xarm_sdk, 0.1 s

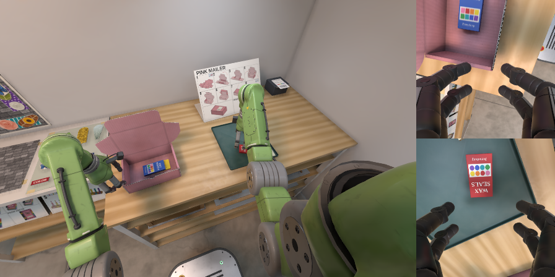R 546 -343 923, 0 0 -100, -88 48 0, 85, tips 18 -51 147, 18 50 147, -18 50 147, -18 -50 147. L 491 210 963, 17 -11 -98, -97 -18 -15, 40, tips 18 28 146, 18 -28 147, -18 -28 146, -18 28 147. Base. Head -19 50. Camera 107 -25 1539, 61 -21 -77, -32 -95 0
right.set_servo_cartesian([545.7, -342.9, 923.2, -180.0, 0.3, -118.5])
right.set_gripper_position(575)
right.move_thumb(18.4, -50.8, 147.0)
right.move_index(18.4, 50.5, 147.0)
right.move_middle(-18.4, 50.4, 147.0)
right.move_ring(-18.4, -50.4, 146.9)
left.set_servo_cartesian([491.4, 210.1, 962.6, -171.1, -7.8, -80.9])
left.set_gripper_position(272)
left.move_thumb(18.3, 28.3, 146.3)
left.move_index(18.4, -28.1, 146.5)
left.move_middle(-18.4, -28.0, 146.4)
left.move_ring(-18.4, 27.9, 146.6)
base.move(0.0, 0.0, 0.0)
head.move(-18.9, 49.8)

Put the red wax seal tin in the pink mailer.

right.set_servo_cartesian([538.2, -378.4, 906.4, -180.1, -0.2, -117.4])
right.set_gripper_position(578)
right.move_thumb(18.4, -51.0, 146.9)
right.move_index(18.4, 50.8, 147.0)
right.move_middle(-18.4, 50.7, 147.0)
right.move_ring(-18.4, -50.7, 146.8)
left.set_servo_cartesian([491.2, 210.2, 962.7, -171.1, -7.8, -80.9])
left.set_gripper_position(275)
left.move_thumb(18.3, 29.0, 146.8)
left.move_index(18.4, -27.9, 147.0)
left.move_middle(-18.4, -28.0, 146.3)
left.move_ring(-18.4, 27.5, 146.5)
base.move(0.1, 0.0, 0.0)
head.move(-18.8, 49.8)
